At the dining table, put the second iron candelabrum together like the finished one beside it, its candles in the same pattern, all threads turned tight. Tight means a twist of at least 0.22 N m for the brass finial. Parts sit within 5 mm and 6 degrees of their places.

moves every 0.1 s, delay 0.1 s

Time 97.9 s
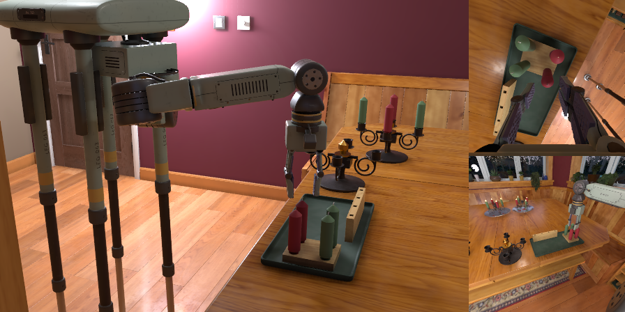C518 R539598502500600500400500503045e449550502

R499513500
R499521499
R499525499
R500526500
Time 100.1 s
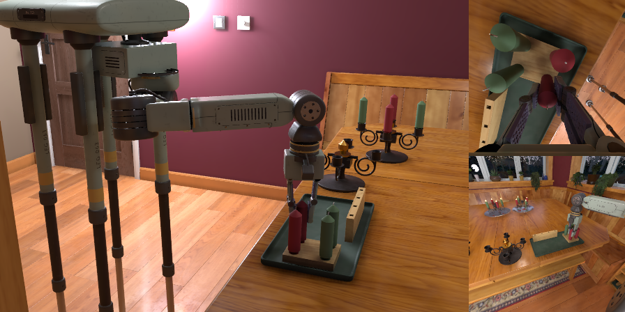C518 R538614502500600500400500503026e448558500

hold
R500495500
R500490500
R500483500
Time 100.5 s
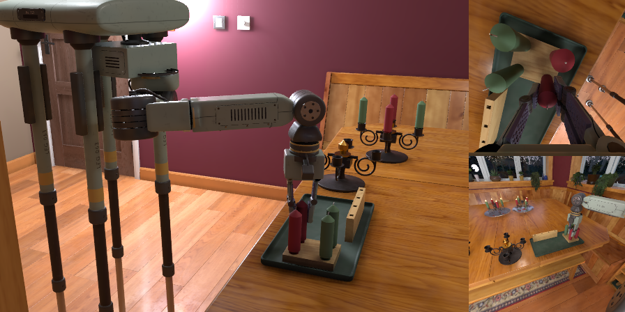C518 R538613502500600500400500503025e448557500

R501478502
R505472511e508488503
R510469523e515486504
R515474535e521485505
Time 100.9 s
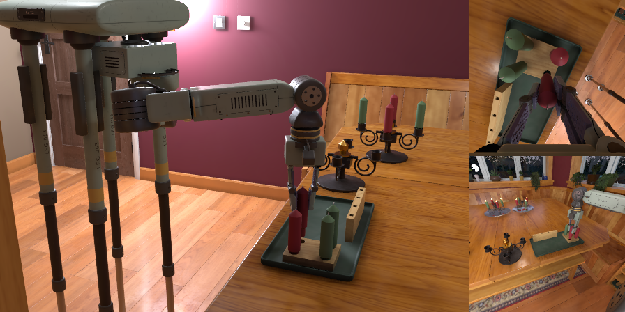C518 R540601507500600500400500503025e451552501

R518480542e524488505
R520484548e528488507
R521485550
R520487550
